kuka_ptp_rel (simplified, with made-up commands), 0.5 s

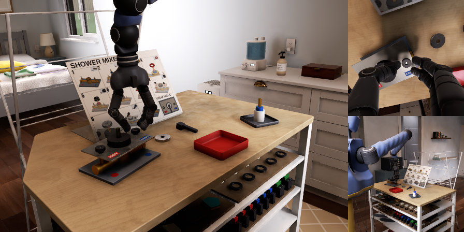R joints 111 7 -129 90 -55 22 -65, 782 42 103, -1 -2 -100, -55 -84 2, 25, tips 0 -24 177, 15 24 178, -15 23 178. Torso joints 743. Camera 233 694 420, 50 -80 -33, -85 -52 -4

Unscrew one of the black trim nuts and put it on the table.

PTP_REL {A1 -4.81, A2 3.73, A3 8.33, A4 -1.05, A5 -7.90, A6 -3.93, A7 50.80}
GRIP(24.9)
SET_torso({t1 -1.3})
